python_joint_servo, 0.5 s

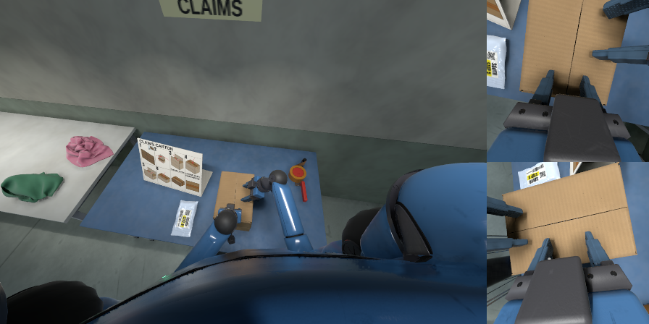R joints 1 -9 110 35 -88 -69, 417 -91 212, 19 57 -80, 95 -32 -1, 65. L joints -50 -15 119 -15 -81 34, 340 -12 210, 44 -13 -89, -28 -96 0, 52. Torso joints 826. Base. Head -12 56. Camera 96 -14 980, 55 -12 -83, -21 -98 0
right.servo_j([0.011, -0.161, 1.919, 0.611, -1.543, -1.203])
right.gripper.move(0.065)
left.servo_j([-0.881, -0.263, 2.069, -0.258, -1.412, 0.586])
left.gripper.move(0.052)
torso.move(0.826)
base.move(0.000, 0.000, 0.000)
head.move(-0.209, 0.979)

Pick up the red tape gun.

right.servo_j([0.324, -0.176, 1.923, 0.522, -1.577, -1.038])
right.gripper.move(0.062)
left.servo_j([-0.866, -0.261, 2.039, -0.248, -1.393, 0.581])
